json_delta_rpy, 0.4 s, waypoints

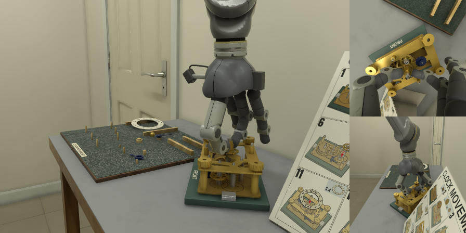R 620 2 78, 7 2 -100, 92 38 7, 18, tips 0 -22 158, 30 100 174, 0 19 160, -30 99 175. Base. Camera 267 -438 267, 45 86 -22, 89 -46 1

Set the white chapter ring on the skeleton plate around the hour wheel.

{"arm": {"position": {"x": -0.2, "y": 3.9, "z": 27.1}, "rotation": {"roll": 0.3, "pitch": 0.2, "yaw": -0.2}, "grip": 0.13, "thumb": {"thumb_x": 0.0, "thumb_y": 0.2, "thumb_z": 0.0}, "index": {"index_x": 0.0, "index_y": 23.5, "index_z": -15.8}, "middle": {"middle_x": 0.0, "middle_y": 0.3, "middle_z": 0.0}, "ring": {"ring_x": 0.0, "ring_y": 22.7, "ring_z": -15.2}}, "base": {"forward": 0.1, "left": 0.0, "turn_left": 0.0}}
